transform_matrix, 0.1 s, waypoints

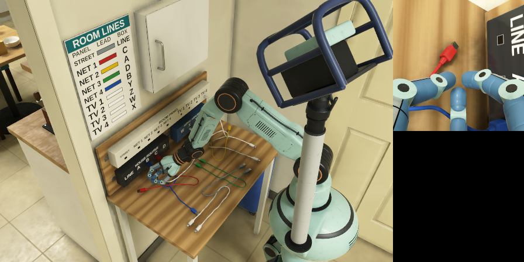R 589 222 61, 53 55 -64, 84 -41 35, 9, tips 0 -12 146, 11 6 146, -11 6 146. Base. Camera -186 913 1200, 46 -61 -64, -80 -60 -1
matrix: 0.074 0.843 0.533 0.589 0.725 -0.412 0.552 0.222 0.685 0.345 -0.642 0.061; gripper: 0.009; thumb: 0.000 -0.012 0.146; index: 0.011 0.006 0.146; middle: -0.011 0.006 0.146
base: 0.000 0.000 0.000

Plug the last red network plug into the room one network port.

matrix: 0.077 0.841 0.536 0.594 0.724 -0.417 0.549 0.232 0.685 0.346 -0.641 0.057; gripper: 0.021; thumb: 0.000 -0.021 0.146; index: 0.017 0.010 0.146; middle: -0.018 0.010 0.146
